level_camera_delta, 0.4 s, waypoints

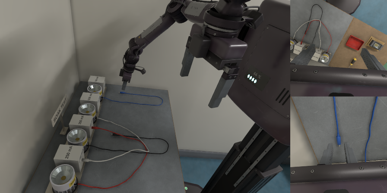R -46 663 928, -16 99 0, 0 0 -100, 26. L 151 216 339, 0 100 0, 35 0 -94, 110. Base. Camera 719, 8 61 79, 99 -13 0

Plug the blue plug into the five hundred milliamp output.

R494542500500500500500 L499500501 B500500500
